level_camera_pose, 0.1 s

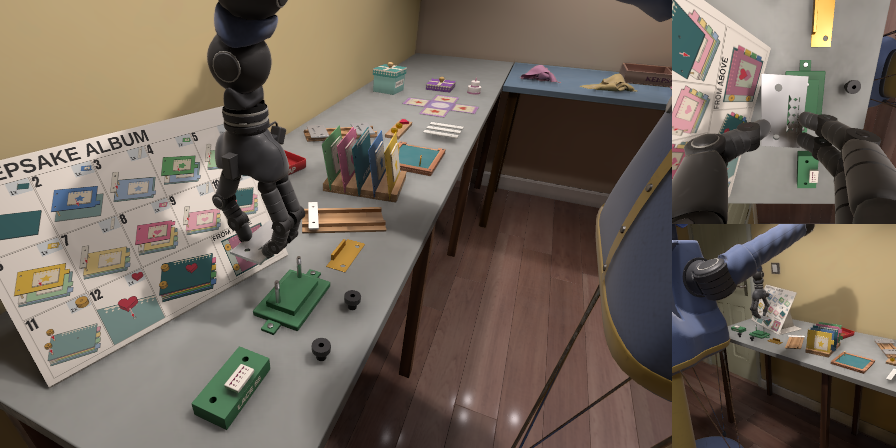R -117 374 554, 0 100 2, 88 1 -48, 35, tips 0 -29 176, 15 28 177, -15 28 177. Base. Camera 509, 1 54 84, 100 -1 0
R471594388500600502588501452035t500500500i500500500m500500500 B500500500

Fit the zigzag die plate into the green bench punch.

R471599389501600500591499458020t500528488i500477492m500478492
